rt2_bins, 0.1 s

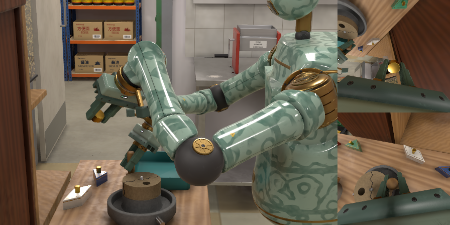R 514 -79 136, 53 36 -77, 56 -83 0, 22. L 536 166 360, 63 -30 -72, 70 62 36, 30. Base. Camera 233 1394 740, 10 -95 -28, -99 -11 0

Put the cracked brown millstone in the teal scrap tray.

0 129 129 132 129 129 128 227 128 128 128 128 128 128 205 128 128 128
